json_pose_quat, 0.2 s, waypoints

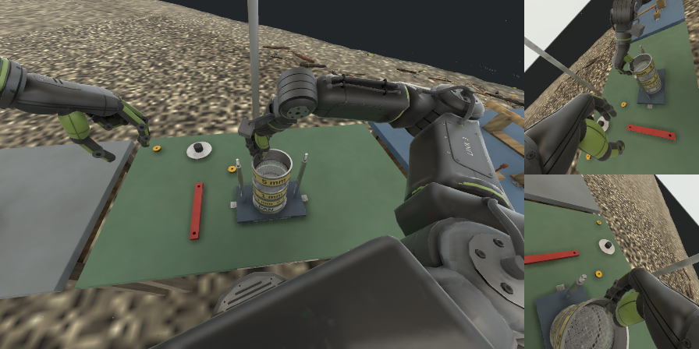R 417 -152 933, -9 -4 -100, 94 34 -10, 0, tips 15 39 122, 23 51 124, 5 50 124, -10 43 56, -22 42 51. L 420 120 1059, 0 0 -100, -41 91 0, 46, tips 15 -16 124, 24 -77 125, 7 -77 125, -10 -41 66, -22 -39 59. Base. Head -22 52. Camera 92 -28 1290, 57 -23 -79, -38 -93 0
{"right": {"position": [0.417, -0.152, 0.933], "rotation": [0.026, -0.573, -0.818, 0.041], "gripper": 0.000, "thumb": [0.015, 0.039, 0.122], "index": [0.023, 0.051, 0.124], "middle": [0.005, 0.050, 0.124], "ring": [-0.010, 0.043, 0.056], "little": [-0.022, 0.042, 0.051]}, "left": {"position": [0.420, 0.120, 1.059], "rotation": [0.002, -0.211, 0.977, 0.000], "gripper": 0.046, "thumb": [0.015, -0.016, 0.124], "index": [0.024, -0.077, 0.125], "middle": [0.007, -0.077, 0.125], "ring": [-0.010, -0.041, 0.066], "little": [-0.022, -0.039, 0.059]}, "base": [0.000, 0.000, 0.000], "head": [-0.387, 0.908]}

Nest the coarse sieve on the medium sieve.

{"right": {"position": [0.417, -0.151, 0.922], "rotation": [0.014, -0.573, -0.819, 0.034], "thumb": [0.018, 0.072, 0.103], "index": [0.019, 0.035, 0.116], "middle": [0.005, 0.032, 0.111], "ring": [-0.011, 0.042, 0.056], "little": [-0.021, 0.040, 0.053]}, "left": {"rotation": [0.002, -0.212, 0.977, 0.001], "gripper": 0.045, "thumb": [0.015, -0.017, 0.124], "middle": [0.006, -0.077, 0.125], "ring": [-0.010, -0.041, 0.065], "little": [-0.021, -0.040, 0.058]}, "head": [-0.384, 0.907]}
